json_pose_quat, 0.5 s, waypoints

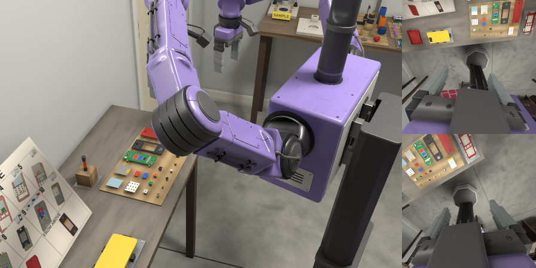R 399 -136 358, 0 0 -100, 0 -100 0, 94. L 362 220 460, 0 -1 -100, 1 -100 1, 94. Base. Camera -154 903 962, 42 -68 -61, -84 -54 3
{"right": {"position": [0.399, -0.136, 0.358], "rotation": [0.001, 1.000, 0.000, 0.000], "gripper": 0.094}, "left": {"position": [0.362, 0.220, 0.460], "rotation": [0.003, 1.000, 0.003, 0.002], "gripper": 0.094}, "base": [0.000, 0.000, 0.000]}

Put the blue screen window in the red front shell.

{"right": {"position": [0.400, -0.140, 0.357], "rotation": [0.000, 1.000, 0.000, 0.000]}, "left": {"position": [0.365, 0.217, 0.460], "rotation": [0.002, 1.000, 0.003, 0.001]}, "base": [0.025, -0.003, -0.239]}
